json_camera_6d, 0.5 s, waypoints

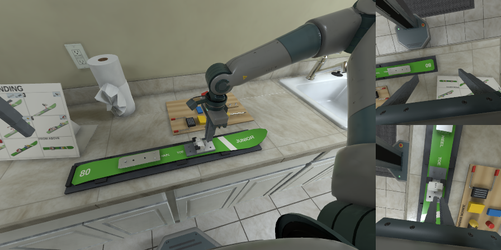R 87 49 579, -1 69 72, -24 -70 67, 10. L -453 25 322, 0 69 72, -97 17 -16, 128. Base. Head -14 46. Camera 524, 0 -69 -72
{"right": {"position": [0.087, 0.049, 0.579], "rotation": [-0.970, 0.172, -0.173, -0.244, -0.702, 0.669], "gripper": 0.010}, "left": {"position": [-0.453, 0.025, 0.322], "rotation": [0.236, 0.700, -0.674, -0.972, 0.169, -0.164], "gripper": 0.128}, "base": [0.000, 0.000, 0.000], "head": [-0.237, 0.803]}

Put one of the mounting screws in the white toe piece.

{"right": {"position": [0.087, 0.054, 0.582], "rotation": [-0.970, 0.178, -0.166, -0.243, -0.699, 0.673], "gripper": 0.000}, "left": {"position": [-0.453, 0.025, 0.322], "rotation": [0.236, 0.700, -0.674, -0.972, 0.168, -0.165], "gripper": 0.128}, "base": [0.000, 0.000, 0.000], "head": [-0.236, 0.800]}
